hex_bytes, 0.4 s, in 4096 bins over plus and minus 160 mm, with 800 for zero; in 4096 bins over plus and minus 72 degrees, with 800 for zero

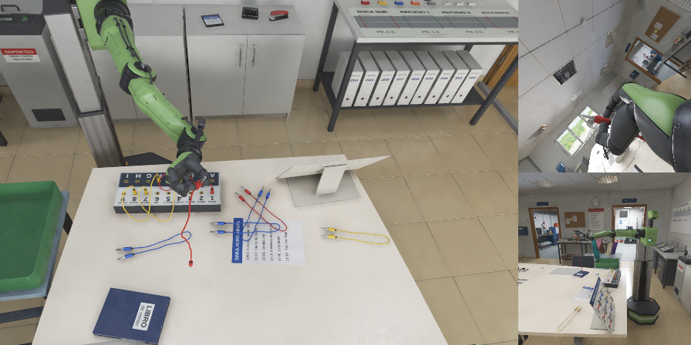R -81 691 504, 63 -10 -77, -77 -25 -59, 2, tips 19 34 106, 20 57 108, 7 46 62, -11 44 55. Base. Camera 1358, 6 77 63, 100 -8 0

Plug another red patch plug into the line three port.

800800800800800800FEA800800800800800800800800800800800800800800800
